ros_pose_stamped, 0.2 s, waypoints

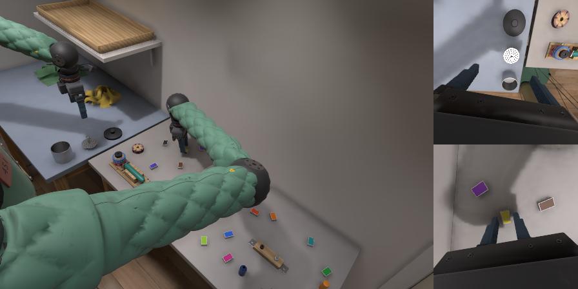R 712 240 32, 9 -11 -99, -75 -66 0, 32. L 398 502 184, 0 0 -100, 0 -100 0, 110. Camera 209 -487 853, 51 54 -67, 78 -61 10
right_pose: {position: {x: 0.7123, y: 0.2399, z: 0.0317}, orientation: {x: 0.908, y: -0.414, z: 0.065, w: 0.031}}
right_gripper: {position: 0.0319}
left_pose: {position: {x: 0.3977, y: 0.5018, z: 0.1838}, orientation: {x: -1.000, y: 0.000, z: 0.001, w: 0.000}}
left_gripper: {position: 0.1100}

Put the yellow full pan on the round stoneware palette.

right_pose: {position: {x: 0.7121, y: 0.2402, z: 0.0220}, orientation: {x: 0.908, y: -0.414, z: 0.065, w: 0.030}}
left_pose: {position: {x: 0.3979, y: 0.5019, z: 0.1837}, orientation: {x: -1.000, y: 0.000, z: 0.001, w: 0.001}}
